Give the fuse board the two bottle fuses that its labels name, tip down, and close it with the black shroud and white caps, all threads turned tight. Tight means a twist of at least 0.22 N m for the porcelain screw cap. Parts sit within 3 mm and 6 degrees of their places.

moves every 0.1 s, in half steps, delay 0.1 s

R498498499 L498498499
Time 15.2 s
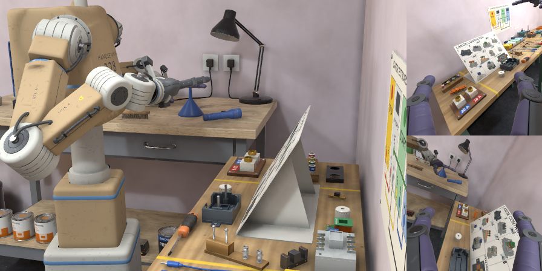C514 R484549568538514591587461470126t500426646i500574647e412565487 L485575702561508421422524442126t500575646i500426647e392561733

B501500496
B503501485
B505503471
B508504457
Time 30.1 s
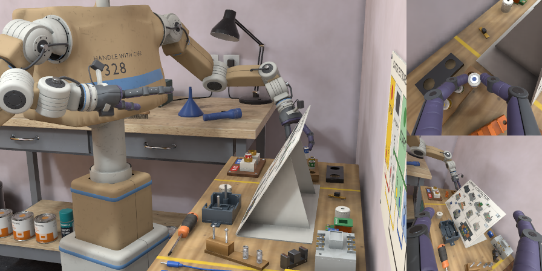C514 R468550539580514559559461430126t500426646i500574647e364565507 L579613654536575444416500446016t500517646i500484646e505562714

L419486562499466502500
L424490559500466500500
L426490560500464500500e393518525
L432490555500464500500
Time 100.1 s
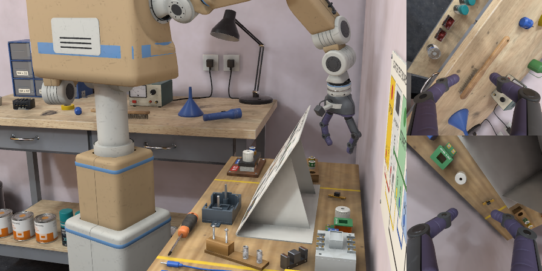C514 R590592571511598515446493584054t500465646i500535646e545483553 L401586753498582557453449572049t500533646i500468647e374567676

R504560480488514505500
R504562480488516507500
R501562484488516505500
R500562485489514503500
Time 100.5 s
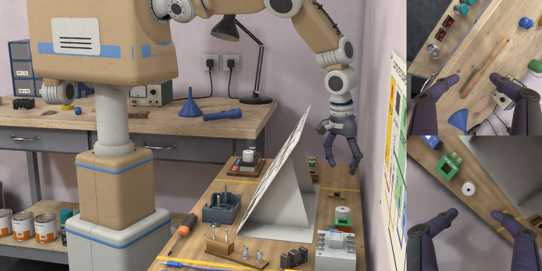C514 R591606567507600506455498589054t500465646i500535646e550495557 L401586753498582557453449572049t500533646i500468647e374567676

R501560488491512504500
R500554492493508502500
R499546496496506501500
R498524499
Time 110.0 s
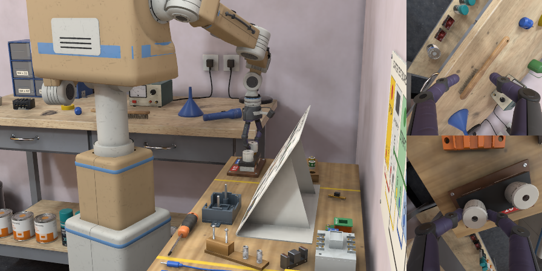C514 R543621686501600500428501430031t500477645i500524646e538526640 L401586753498582557453449572049t500533646i500468647e375567676

R497502497500608500500
R497500497500608500500
R497500497500612500500
R497500497502612501500
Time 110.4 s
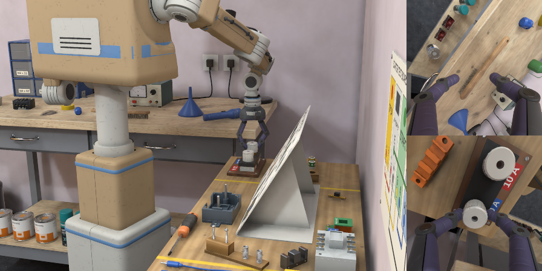C514 R543621686501600500401501511031t500477645i500524646e536530638 L401586753498582557453449572049t500533646i500468647e375567676

R497500497502610501500
R499500498500610500500
R498500499500610500500
R498500499502610501500
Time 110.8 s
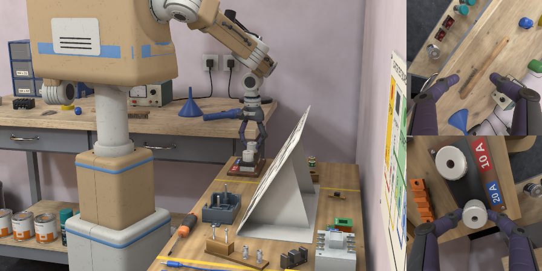C514 R543621686501600499439501579031t500477645i500524646e535532637 L401586753498582557453449572049t500533646i500468647e375567676

R499500498502608501500
R499500498502612501500
R499500498500610500500
R501500498500610500500
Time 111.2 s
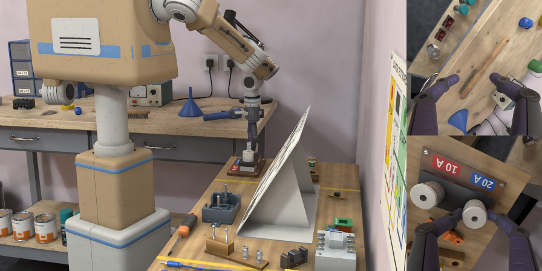C514 R543621686500600500513500599031t500477645i500524646e533535636 L401586753498582557453449572049t500533646i500468647e375567676

R501500498502610501500
R501500498502610499500
R501500498501612498500
R501500498500608500500
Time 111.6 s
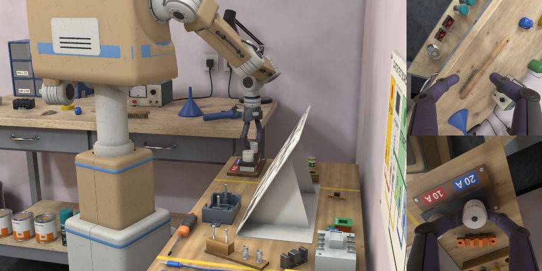C514 R543621686500600500574500568031t500477645i500524646e532538635 L401586753498582557453449572049t500533646i500468647e375567676

R501500498502610501500
R501500496502610499500
R501500496501612498500
R501500498501610498500e474526490
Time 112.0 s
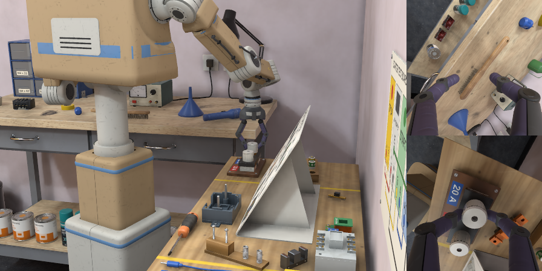C514 R543621686500600500600500496031t500477645i500524646e529541634 L401586753498582557453449572049t500533646i500468647e375567676

R501500498501610498500e456542485
R501500498501612498500e441552481
R501500496500606500500e437548481
R500500494500568500500
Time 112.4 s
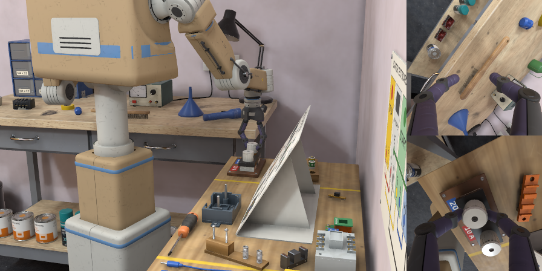C514 R543622687500600500567500426031t500477645i500524646e521549631 L401586753498582557453449572049t500533646i500468647e374567676

R500500494501526498500
hold
hold
Rt500523491i500464483
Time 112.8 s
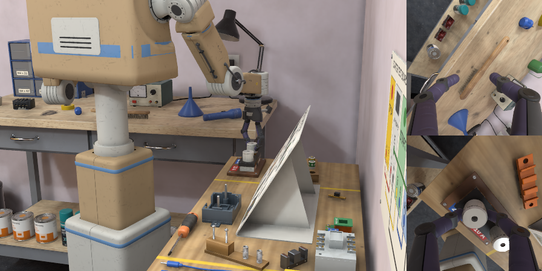C514 R543622687500600500551500414031t500477645i500524646e515553629 L401586753498582557453449572049t500533646i500468647e374567676

Rt500508498i500487496
R501500496t500499500i500501500e498502499
R501500496500490500500t500497500i500503500e496502501
R501498496500450500500t500496500i500505500e504498501
R501498498501408498500
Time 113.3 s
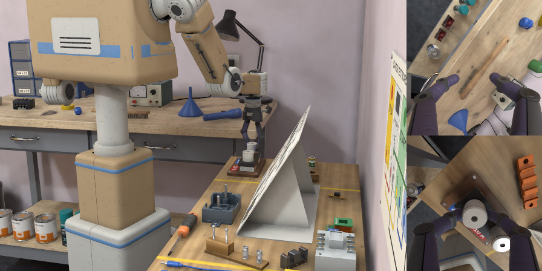C514 R543622686500600500554500416036t500474645i500526646e514554629 L401586753498582557453449572049t500533646i500468647e374567676

R502496499501388498500t500498500i500502500
R500496500500380500500i500501500
R501496498500382500500t500498500i500501500
R499496498500384500500
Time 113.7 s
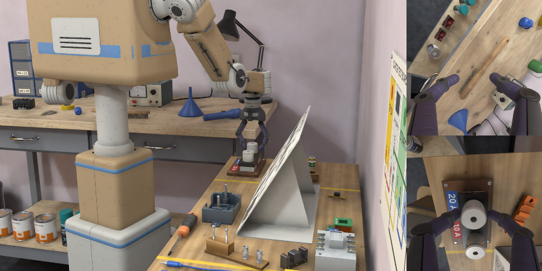C514 R543622686501600500597500476042t500471645i500529646e519551630 L401586753498582557453449572049t500533646i500468647e374567676

R499496498500384500500
R499496498499384502500t500499501
R499496498499384502500
R499496498500384500500
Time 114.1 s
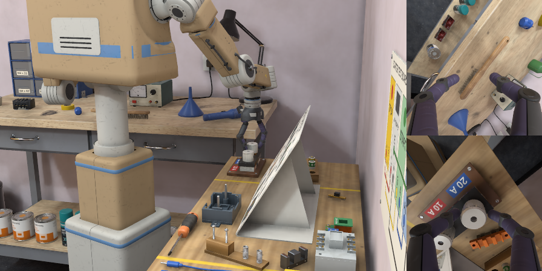C514 R543622686500600500581499558045t500469646i500530646e525545632 L401586753498582557453449572049t500533646i500468647e374567676

R498496499500382500500
R499496498498382499500
R499496498500382500500
R499496498500382500500
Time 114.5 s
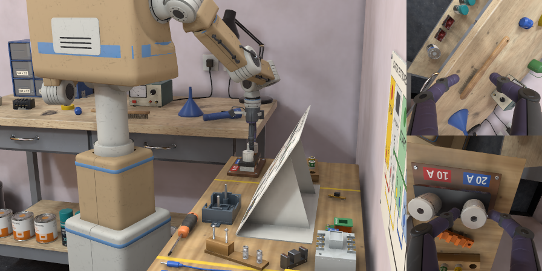C514 R543622686501600500509500600045t500469646i500530646e530541634 L401586753498582557453449572049t500533646i500468647e374567676

R499496498500384500500
R499496498498382499500
R499496498498384499500
R498496499500380500500
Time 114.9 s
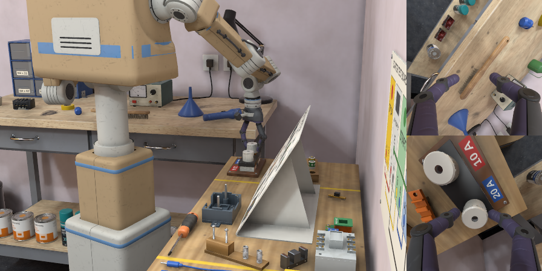C514 R543622686501600500430500572045t500469646i500530646e532537635 L401586753498582557453449572049t500533646i500468647e374567676

R496496499499382502500
R497496497500380500500
R499496498500382500500
R499496498500384500500
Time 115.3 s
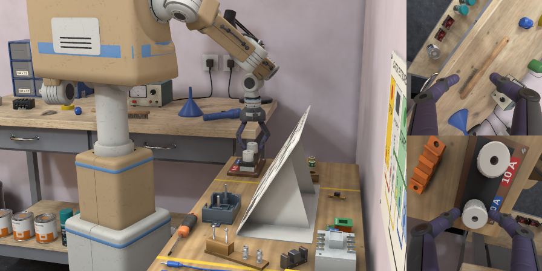C514 R543622686500600500400500492045t500469646i500530646e534533637 L401586753498582557453449572049t500533646i500468647e374567676

R498496499500384500500
R499496498500382500500
R497496497500380500500
R499496498500384500500
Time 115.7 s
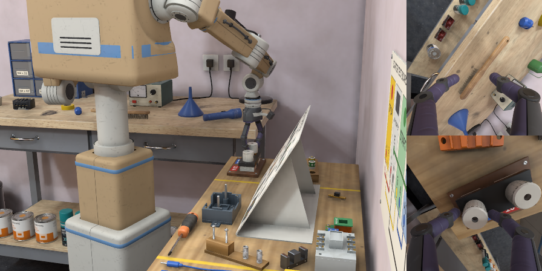C514 R543622686500600500450500413045t500469646i500530646e536529639 L401586753498582557453449572049t500533646i500468647e374567676

R497498497500380500500
R496496499500382500500
R499496498500382500500
R499496498500392500500
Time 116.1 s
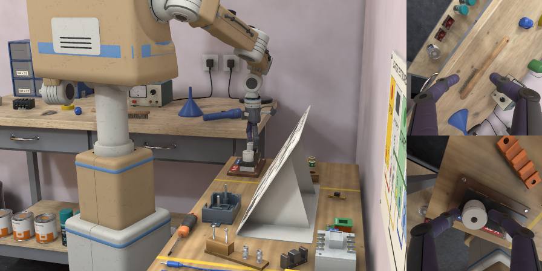C514 R543622686500600500534500406045t500469646i500530646e537526640 L401586753498582557453449572049t500533646i500468647e374567676

R499496498500432500500
R497496497500474500500
hold
hold
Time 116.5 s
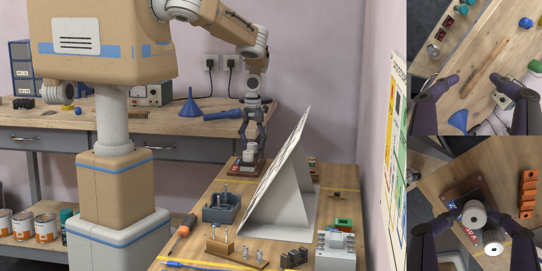C514 R543622686500600499570499429045t500469646i500530646e537525641 L401586753498582557453449572049t500533646i500468647e374567676

R499498498t500506500i500495501
R499498498500502500500i500491501
Rt500506499i500496500
R499496498500510500500t500501500i500498500
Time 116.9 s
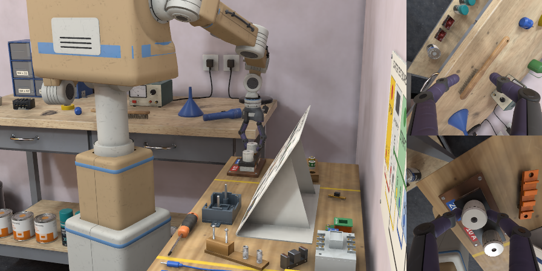C514 R543622686500600499569499428036t500473646i500526647e537525641 L401586753498582557453449572049t500533646i500468647e374567676

R499496498502548501500t500513496i500483494
R499496498502586499500t500524491i500465485
R497498497500604500500t500532484i500455474
R497496497500610500500t500531485
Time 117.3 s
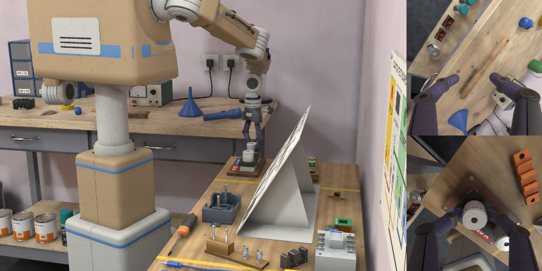C514 R544622686500600500523500403032t500476645i500524646e537527640 L401586753498582557453449572049t500533646i500468647e374567676

R497496497500610500500t500531485i500455474
R497496497500612500500i500455475
R497496497500612500500
R496496499500610500500
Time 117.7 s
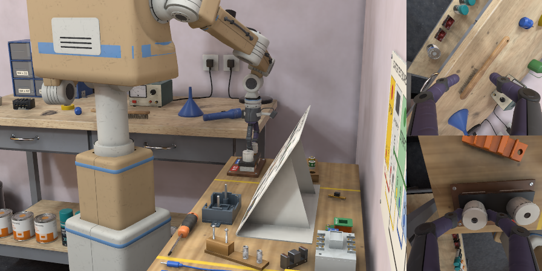C514 R543622686500600500454500411031t500476645i500524646e536529639 L401586753498582557453449572049t500533646i500468647e374567676

R498496499500612500500
R498496499500608500500
R498496499501612498500
R498496499501610498500
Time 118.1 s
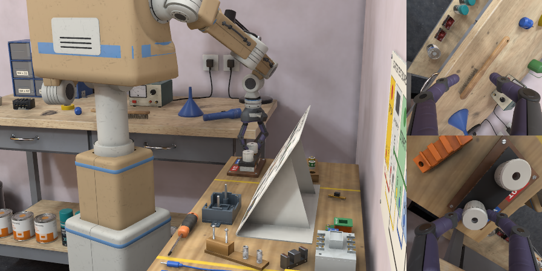C514 R543622686500600499404500471031t500477645i500524646e534532638 L401586753498582557453449572049t500533646i500468647e374567676

R498496499502614499500
R500494500502612501500
R500494500500610500500
R500496500501612498500
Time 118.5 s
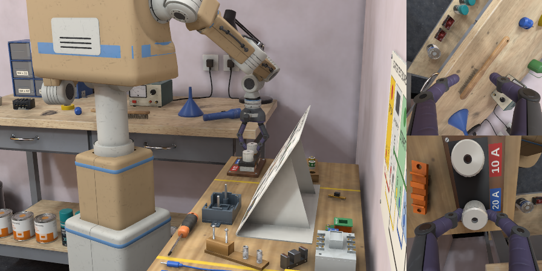C514 R543623686500600499419500559031t500477645i500524646e533535636 L401586753498582557453449572049t500533646i500468647e374567676

R500496500501610498500
R502494501501610498500
R502494501500612500500
R502494501502610499500
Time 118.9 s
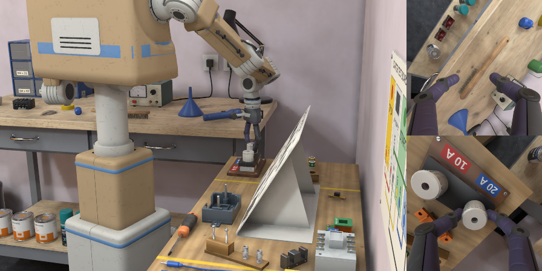C514 R543623686500600499476501597031t500477645i500524646e531538635 L401586753498582557453449572049t500533646i500468647e374567676

R502496499501614498500
R502494499501614498500
R502494499501612498500
R502494499501610498500
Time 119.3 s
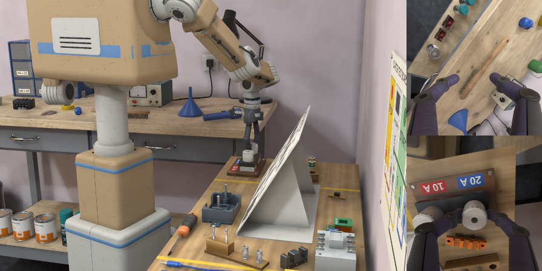C514 R543623686500600500563500578031t500476645i500524646e528543633 L401586753498582557453449572049t500533646i500468647e374567676

R503494497500612500500
R503494497500612500500
R503494497501612498500
R501494496501612498500
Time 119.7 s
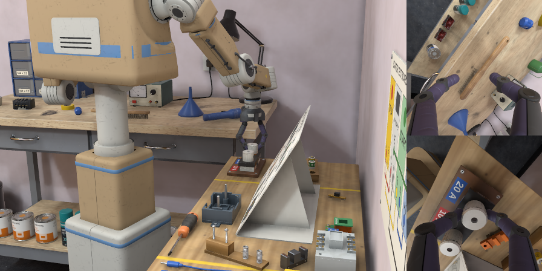C514 R543623687500600500600500507031t500476645i500524646e523547632 L401586753498582557453449572049t500533646i500468647e374567676

R501494496501610498500
R501494496501610498500
R501494496501612498500
R499494496501606498500
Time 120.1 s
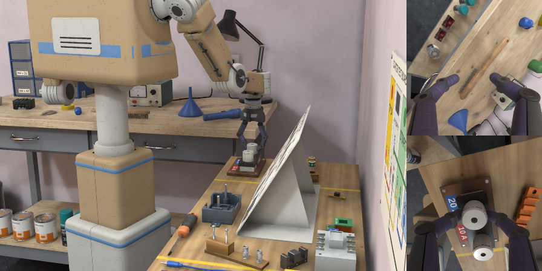C514 R543623687500600500574500433031t500476645i500524646e516553629 L401586753498582557453449572049t500533646i500468647e374567676

R499494496501566498500
R499494496500524500500
R499494496500504500500
hold
